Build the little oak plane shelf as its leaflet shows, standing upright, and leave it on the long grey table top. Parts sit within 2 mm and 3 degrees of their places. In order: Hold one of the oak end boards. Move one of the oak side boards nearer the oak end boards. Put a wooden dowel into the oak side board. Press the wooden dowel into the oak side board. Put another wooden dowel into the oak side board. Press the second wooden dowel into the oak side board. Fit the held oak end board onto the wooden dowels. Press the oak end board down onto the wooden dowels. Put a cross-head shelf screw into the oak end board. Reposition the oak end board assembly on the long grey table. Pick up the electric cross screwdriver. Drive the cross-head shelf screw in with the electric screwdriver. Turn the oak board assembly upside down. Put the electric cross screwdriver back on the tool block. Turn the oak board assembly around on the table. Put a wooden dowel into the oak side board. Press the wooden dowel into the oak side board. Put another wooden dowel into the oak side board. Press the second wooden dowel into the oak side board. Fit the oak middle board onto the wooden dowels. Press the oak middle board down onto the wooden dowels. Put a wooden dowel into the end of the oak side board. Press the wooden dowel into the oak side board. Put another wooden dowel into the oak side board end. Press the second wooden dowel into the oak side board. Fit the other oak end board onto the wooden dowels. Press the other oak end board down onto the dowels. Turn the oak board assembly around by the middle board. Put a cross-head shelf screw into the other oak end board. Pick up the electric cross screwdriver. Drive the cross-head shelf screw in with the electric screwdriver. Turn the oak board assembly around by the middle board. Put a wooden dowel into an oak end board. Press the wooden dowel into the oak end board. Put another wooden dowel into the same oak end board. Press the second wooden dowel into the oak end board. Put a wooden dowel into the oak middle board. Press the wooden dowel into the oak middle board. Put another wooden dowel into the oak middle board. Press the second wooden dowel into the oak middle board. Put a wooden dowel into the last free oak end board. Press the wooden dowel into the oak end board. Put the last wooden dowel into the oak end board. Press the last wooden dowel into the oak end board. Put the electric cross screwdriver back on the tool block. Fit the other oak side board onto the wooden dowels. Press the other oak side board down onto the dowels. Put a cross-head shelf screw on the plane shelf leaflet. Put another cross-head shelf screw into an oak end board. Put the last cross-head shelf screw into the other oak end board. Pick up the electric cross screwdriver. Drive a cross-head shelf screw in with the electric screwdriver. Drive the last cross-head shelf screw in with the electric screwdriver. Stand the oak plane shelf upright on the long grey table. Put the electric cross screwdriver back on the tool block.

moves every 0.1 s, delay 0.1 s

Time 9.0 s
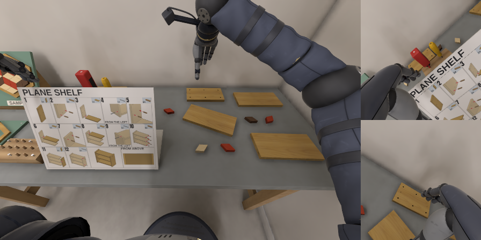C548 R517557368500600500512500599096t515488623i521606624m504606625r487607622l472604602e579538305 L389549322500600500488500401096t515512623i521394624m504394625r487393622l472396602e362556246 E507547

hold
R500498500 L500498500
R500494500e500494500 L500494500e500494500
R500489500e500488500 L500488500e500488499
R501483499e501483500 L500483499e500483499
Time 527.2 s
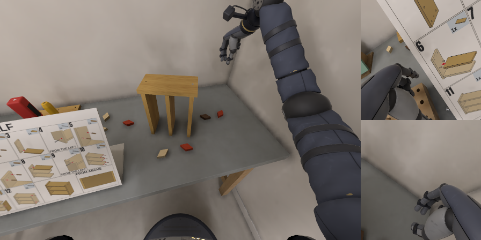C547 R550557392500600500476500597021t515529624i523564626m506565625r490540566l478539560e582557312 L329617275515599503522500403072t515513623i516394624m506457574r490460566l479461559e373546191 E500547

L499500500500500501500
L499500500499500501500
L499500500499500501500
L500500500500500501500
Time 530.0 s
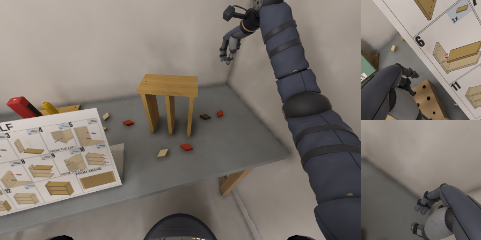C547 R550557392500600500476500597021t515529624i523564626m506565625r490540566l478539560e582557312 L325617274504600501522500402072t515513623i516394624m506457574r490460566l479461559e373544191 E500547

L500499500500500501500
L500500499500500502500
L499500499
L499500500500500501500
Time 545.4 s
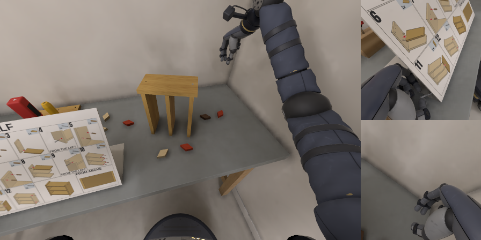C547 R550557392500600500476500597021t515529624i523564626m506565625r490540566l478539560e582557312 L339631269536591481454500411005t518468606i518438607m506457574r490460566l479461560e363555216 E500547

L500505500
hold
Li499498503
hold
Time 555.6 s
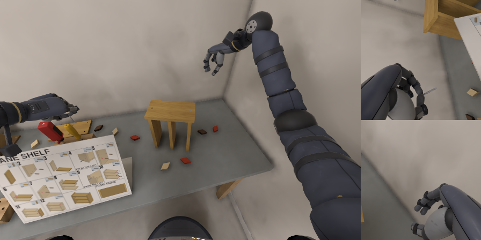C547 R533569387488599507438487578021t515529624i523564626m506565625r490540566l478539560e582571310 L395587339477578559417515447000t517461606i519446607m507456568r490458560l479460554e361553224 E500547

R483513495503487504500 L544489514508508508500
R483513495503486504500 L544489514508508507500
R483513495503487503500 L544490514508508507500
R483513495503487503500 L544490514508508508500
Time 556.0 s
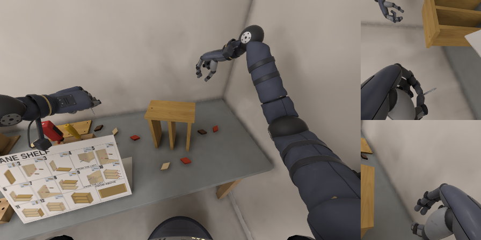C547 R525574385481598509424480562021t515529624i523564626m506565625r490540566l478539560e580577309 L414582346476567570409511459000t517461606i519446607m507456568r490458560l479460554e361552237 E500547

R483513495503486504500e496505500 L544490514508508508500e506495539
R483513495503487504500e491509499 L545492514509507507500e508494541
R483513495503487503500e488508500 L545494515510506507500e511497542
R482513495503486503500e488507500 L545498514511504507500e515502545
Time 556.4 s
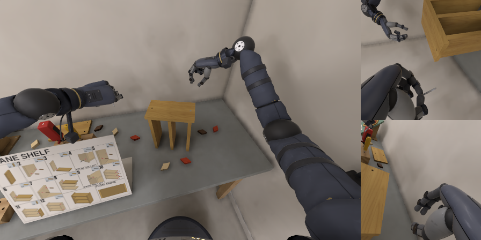C547 R517580383475596509415473545021t515529624i523564626m506565625r490540566l478539560e577581308 L434577352478555581404504471000t517461606i519446607m507456568r490458560l479460554e363551254 E500547

R483513496503487503500 L545500514512502506500
R484513496503488503500 L546503514513501505500
R487510496502489503500 L545505514514500504500
R492506497501493502500 L537510510512500503500
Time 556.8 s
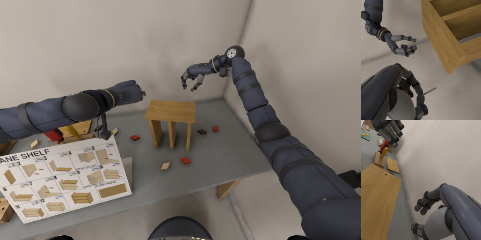C547 R509586381469595508409468525021t515529624i523564626m506565625r490540566l478539560e572583309 L454577359477538590403500475000t517461606i519446607m507456568r490458560l479460554e372553275 E500547

L526518507509500502500l500500501
L513522503
L503523500
L499515499
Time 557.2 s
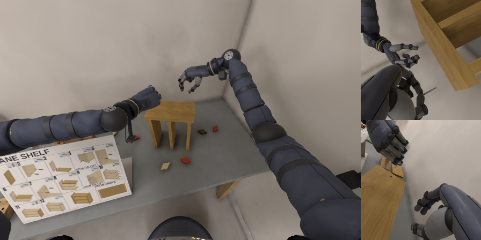C547 R507587380467594507408466519021t515529624i523564626m506565625r490540566l478539560e570584309 L466583363475525594403500475000t517461606i519446607m507456568r490458560l478460555e380563286 E500547

hold
hold
hold
L500500500
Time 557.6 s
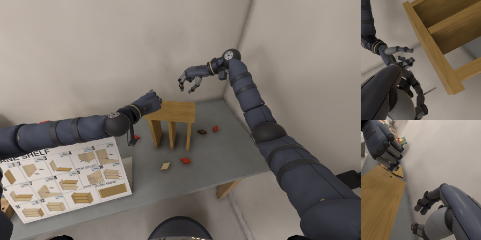C547 R507587380467594507408466519021t515529624i523564626m506565625r490540566l478539560e570584309 L466587363475525594403500475000t517461606i519446607m507456568r490458561l478460555e380565285 E500547

hold
R499500501
hold
R500500500
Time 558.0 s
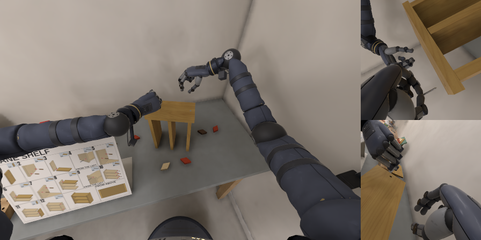C547 R507587381467594507408466520021t515529624i523564626m506565625r490540566l478539560e570583309 L466587363476525594403500475000t517461606i519446607m507456568r490458561l478460555e380565285 E500547

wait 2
L500506503e502499502
L499512505
L499509504
hold
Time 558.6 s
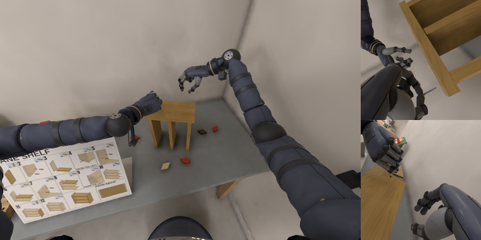C547 R507587381467594507408466520021t515529624i523564626m506565625r490540566l478539560e570583309 L466590364476525594403500475000t517461606i519446607m507456568r490458561l478460555e380566286 E500547

hold
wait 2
L500501500
L500503499
L501505499
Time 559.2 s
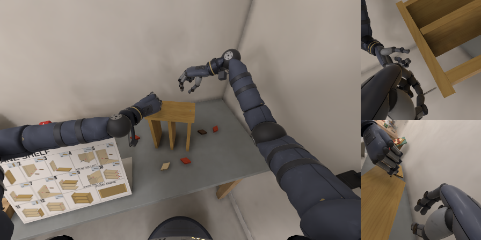C547 R507588381467594507408466520021t515529624i523564626m506565625r490540566l478539560e570583309 L466591364475525594403500475000t517461606i519446607m507456568r490458561l478460555e380566286 E500547

L501505499
L500506500
L500506500
L500506500
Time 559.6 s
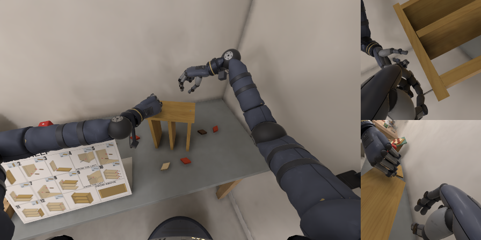C547 R507587381467594507408466520021t515529624i523564626m506565625r490540566l478539560e570583309 L466593364475525594403500475000t517461606i519446607m507456568r490458561l478460555e381568285 E500547

L500506500
hold
hold
hold
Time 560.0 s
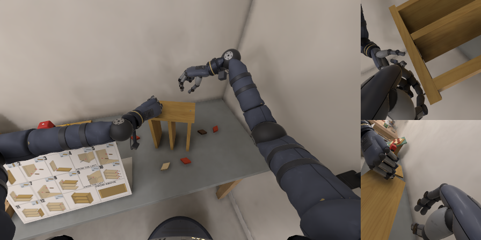C547 R507587381467594507408466520021t515529624i523564626m506565625r490540566l478539560e570583309 L466596364476525594403500475000t517461606i519446607m507456568r490458561l478460555e381569285 E500547

Lt500500501i500501499
Lt500499500i500501500
Lt500502500i500498500
Lt500503499i500497500
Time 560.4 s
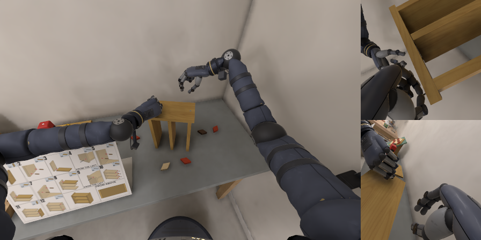C547 R507587381467594507408466520021t515529624i523564626m506565625r490540566l478539560e570583309 L466596364476525594403500475000t517461606i519446607m507456568r490458561l478460555e381569285 E500547

Lt500505500i499495500
Lt500507500i499493500m500500502r500500502l500500501
Li499494501r500501503l500500502
Lm500500502r500502503
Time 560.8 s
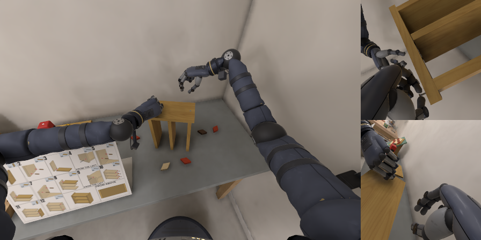C547 R507588381467594507408466520021t515529624i523564626m506565625r490540566l478539560e570583309 L466596364476525594403500475002t517466606i518441607m507456568r490458561l478460555e381569285 E500547

Lt500501501m500500502r500501503l500500502
Lt500501501i500499500m500501504
Lr500500502
Ll501500501
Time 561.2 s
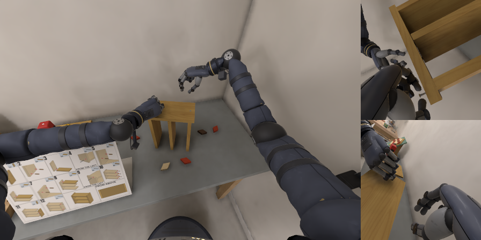C547 R507587381467594507408466520021t515529624i523564626m506565625r490540566l478539560e570583309 L466596364475525594403500475007t517469606i518437608m507456572r490460565l478460558e381569285 E500547

hold
hold
R505496498499506499500 L502497491l500501501
R510491497498512498500 L504492484
R514488495497515497500 L505481484
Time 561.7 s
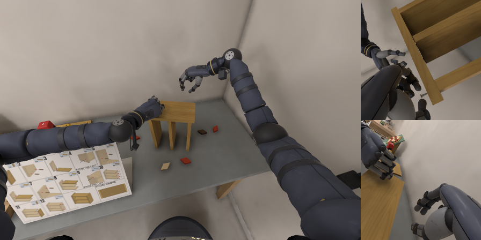C547 R509586380468595508409467526021t515529624i523564626m506565625r490540566l478539560e571584308 L467595362476525594403500475008t517470607i518436608m507457574r490460566l479461559e381569285 E500547

R515487495496517497500 L503471488500499500500
R516488496496518497500 L498469492497496497500m499500501
R516488496496518497500 L494472495494493493500
R515487496496518496500 L491482498492491491500e499487502
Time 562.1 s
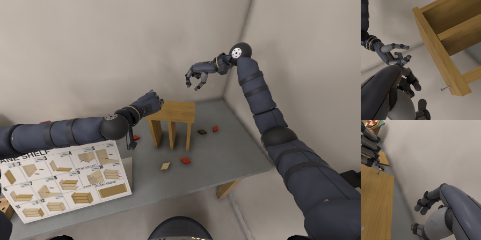C547 R515581379475596510418473550021t515529624i523564626m506565625r490540566l478539560e577585306 L466583357473529592404503471008t517470607i518436608m506457574r490460566l478461559e380564285 E500547

R515487496496518496500 L489493499491490489500e500491501
R515487495496518497500 L488497499491489489500
R515487495496518497500 L487498499491489489500
R515487496496518496500 L488497500491489489500
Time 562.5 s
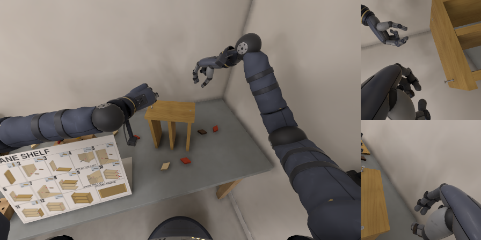C547 R523575377483598510434481573021t515529624i523564626m506565625r490540566l478539560e582583305 L461580356465546582411513456008t517470607i518436608m506457574r490460566l478461559e379560285 E500547

R515487496496518496500 L488498500490489489500
R515487496496518497500 L487498500490489489500
R515487496496518497500 L487497500491489489500
R515487496496517496500 L487497500491489489500
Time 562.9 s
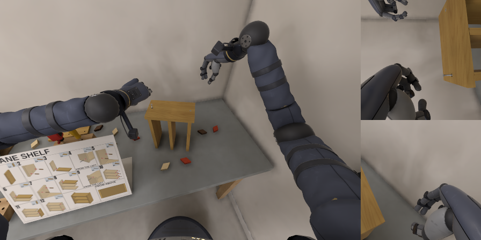C547 R530570375490599508456488589021t515529624i523564626m506565625r490540566l478539560e585579306 L456580356462563568423519439008t517470607i518436608m506457574r490460566l478461559e379559285 E500547

R515488496495517496500 L487498500491489489500
R515487497495518496500 L487498500491489489500
R515487497496518496500 L487498500490489489500
R513489497497515497500e504481503 L486498500490489489500
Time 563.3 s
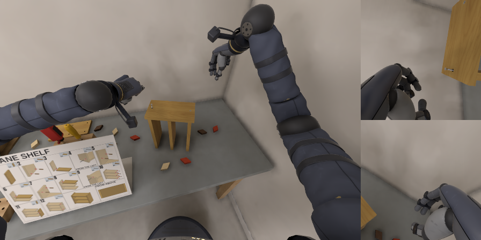C547 R537564373497600503481497598021t515529624i523564626m506565625r490540566l478539560e585573308 L450580355464578552438522424008t517470607i518436608m506457574r490460566l478461559e378558284 E500547

R511491497497512498500e508481501 L486497500491489490500
R507495498498507499500e506488500 L487498500491490490500
L487498500491490489500
R500500500 L486498500491489489500
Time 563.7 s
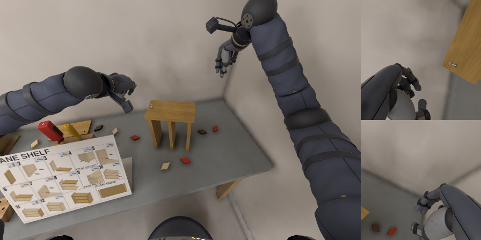C547 R541561372499600500496500600021t515529624i523564626m506565625r490540566l478539560e587566309 L444579354471590534455519413008t517470607i518436608m506457574r490460566l478461559e376556282 E500547

R499500500500500499500 L486499500490489489500
L485499500490489489500
L485498500491489489500
L486499500491489489500
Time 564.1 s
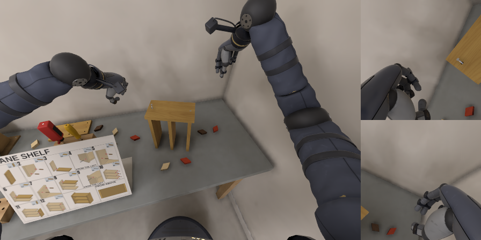C547 R541561372500600500497500600021t515529624i523564626m506565625r490540566l478539560e587566309 L438579354483597516473511404008t517470607i518436608m506457574r490460566l478461559e375556280 E500547

L486499500491490489500
L488499500492491491500
L490499500494492493500
L494500500496496496500
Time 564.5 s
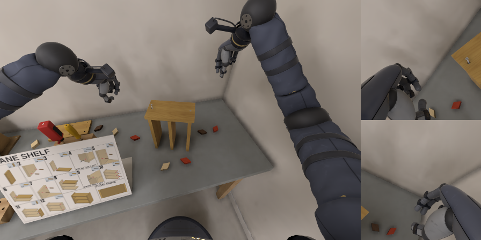C547 R541561372500600500496500600021t515529624i523564626m506565625r490540566l478539560e587566309 L433579353497600502489502401008t517470607i518436608m506457574r490460566l478461559e373556278 E500547

hold
L501500500500500500500
hold
B501500501
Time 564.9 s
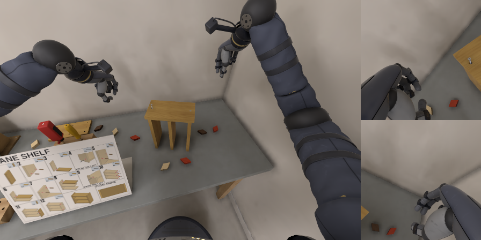C547 R541561372500600500496500600021t515529624i523564626m506565625r490540566l478539560e587566309 L432579353500600500491500400008t517470607i518436608m506457574r490460566l478461559e373556277 E500547

B508500507
B521500519
L498501502 B535501532
R498503507 B546502542
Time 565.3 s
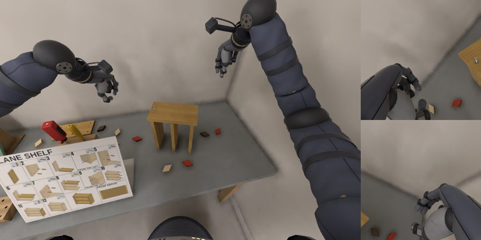C547 R540560372500600501496499600021t515529624i523564626m506565625r490540566l478539560e588566308 L432578354499600501491501400008t517470607i518436608m506457574r490460566l478461559e373556279 E500547

R497503507 B552502547
B553502546
B550502544
B541502537
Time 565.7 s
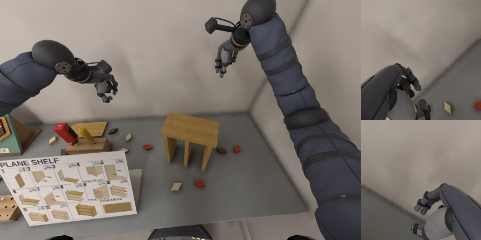C547 R540561372500600499496501600021t515529624i523564626m506565625r490540566l478539560e589566304 L432579353500600500491500400008t517470607i518436608m506457574r490460566l478461559e374555275 E500547

B529501526
B515500512
R503498495 L502498496 B504500506
B499500510
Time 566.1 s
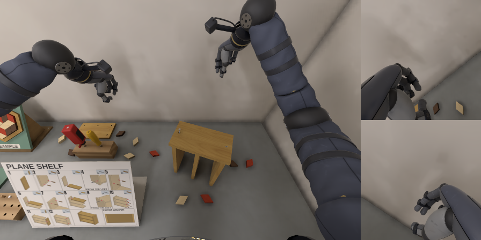C547 R541561372501600499496501600021t515529624i523564626m506565625r490540566l478539560e588566307 L432579353500600500491499400008t517470607i518436608m506457574r490460566l478461559e374555275 E500547

B499500520
R497499500 B500500531
R495501503500500500500 B500500540
L497501502 B500500548
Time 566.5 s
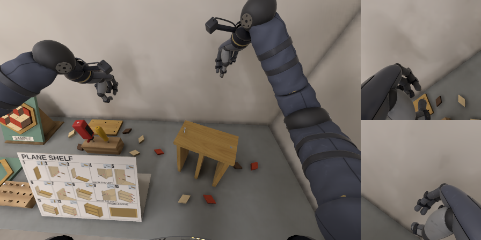C547 R540561372500600500496500600021t515529624i523564626m506565625r490540566l478539560e588566308 L432579353499600500491500400008t517470607i518436608m506457574r490460566l478461559e373556279 E500547

L498499499 B500500556
R500498498 B500500562
B500500567
B500500572
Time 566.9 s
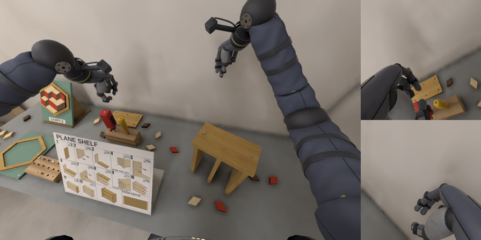C547 R540561372500600500496500600021t515529624i523564626m506565625r490540566l478539560e589566307 L432578353499600500491500400008t517470607i518436608m506457574r490460566l478461559e374556280 E500547

L499501500 B500500576
L499500499500499500500 B500500579
B500500580
R500499498 B500500579
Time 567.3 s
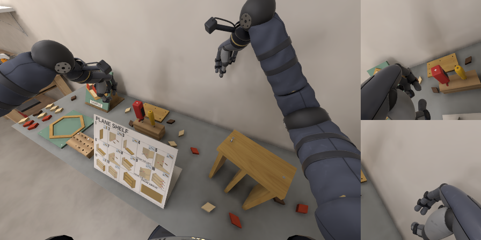C547 R540561372500600500496500600021t515529624i523564626m506565625r490540566l478539560e590566306 L432579353500600500492500400008t517470607i518436608m506457574r490460566l478461559e375555280 E500547

B500500578
B500500576
B500500572
B500501567
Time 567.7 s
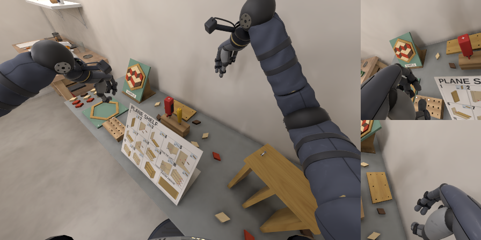C547 R540561372500600500496500600021t515529624i523564626m506565625r490540566l478539560e589566306 L432579353500600500492500400008t517470607i518436608m506457574r490460566l478461559e375555280 E500547

L501500500 B500501561
B500501554
B500501546
R502500500 B500501538
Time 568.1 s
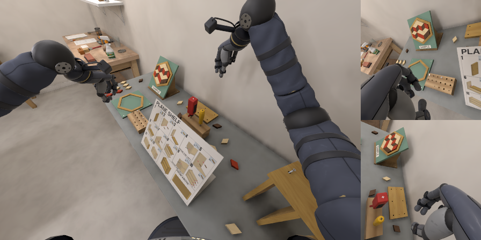C547 R540561372500600500496500600021t515529624i523564626m506565625r490540566l478539560e589566308 L432579353500600500492500400008t517470607i518436608m506457574r490460566l478461559e374556279 E500547

B500501529
R502500499 L502499500500501500500 B500501519
Le500496500 B500501510
R503500500 L502500500
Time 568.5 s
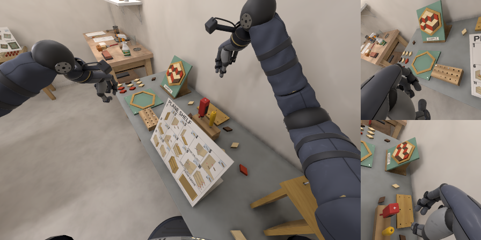C547 R540561372500600500496500600021t515529624i523564626m506565625r490540566l478539560e588566309 L432579353500600500491500400008t517470607i518436608m506457574r490460566l478461559e373556277 E500547

L502500500
hold
hold
R499500499
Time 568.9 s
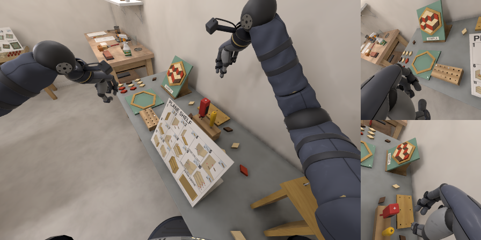C547 R541561372500600500496500600021t515529624i523564626m506565625r490540566l478539560e587566309 L432579353500600500491500400008t517470607i518436608m506457574r490460566l478461559e373555277 E500547

hold
hold
B500500500
Re505494499
Re515484496
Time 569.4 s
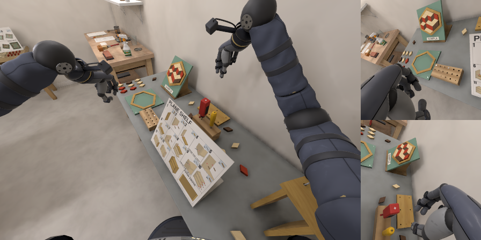C547 R541561372500600500496500600021t515529624i523564626m506565625r490540566l478539560e587566309 L432579353500600500491500400008t517470607i518436608m506457574r490460566l478461559e373555277 E500547

Re519480494
Re517479494
Re517475493
Re516475493
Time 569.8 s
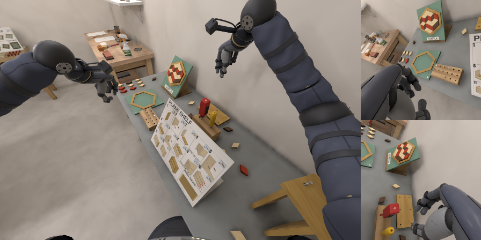C547 R541561372500600500496500600021t515529624i523564626m506565625r490540566l478539560e594558307 L432579353500600500491500400008t517470607i518436608m506457574r490460566l478461559e373555277 E500547

Re513475492
Re512477492
Re508484494
hold
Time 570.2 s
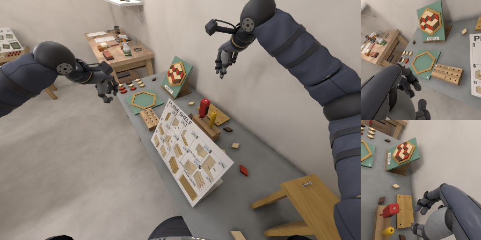C547 R541562372500600500496500600021t515529624i523564626m506565625r490540566l478539560e600548303 L432580353500600500491500400008t517470607i518436608m506457574r490460566l478461559e373555277 E500547

hold
hold
hold
hold
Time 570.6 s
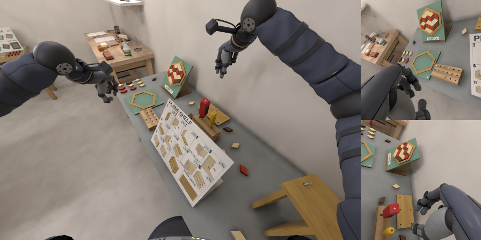C547 R541562372500600500497500600021t515529624i523564626m506565625r490540566l478539560e601546303 L432579353500600500491500400008t517470607i518436608m506457574r490460566l478461559e373555277 E500547

Rt500497501i500505501m500501501r500500501
Rt500486502i500517502m500510502r500498509l501499503
Rt500472501i499530501m499525502r498507536l501499521
Rt500466498i498533498m498530501r496538552l498518543
Rt500473497i498524496m498530498r496563542l491553541
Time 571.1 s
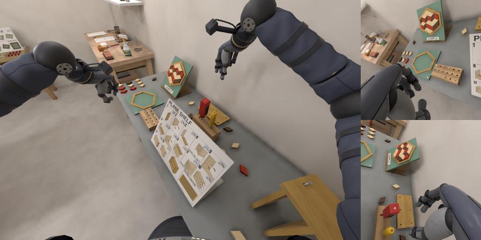C547 R541562372500600500496500600049t515515627i523582628m506576627r491538580l480537567e601546303 L432579353500600500491500400008t517470607i518436608m506457574r490460566l478461559e373555277 E500547

Rt500485497r497556518l492564518
Rr502527502l496542499
Rr502512498l500519494
R500500500t500503501i499498501m500498500r501500499l501497502
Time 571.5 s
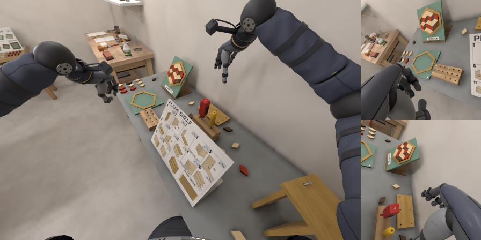C547 R541562372500600500496500600096t515488623i522606624m504606626r486602623l471598605e601546303 L432579353500600500491500400008t517470607i518436608m506457574r490460566l478461559e373555277 E500547

R498510504500496500500t500511501i499489501m500490500r500490499l501492504
R496522509500491500500t500511501i500489501m500489500l500494503
R495531513500487500500t500510500i500489500m500489500r500495500l500497501
R495537515500485500500t500511501i500495501m500498500r500497500
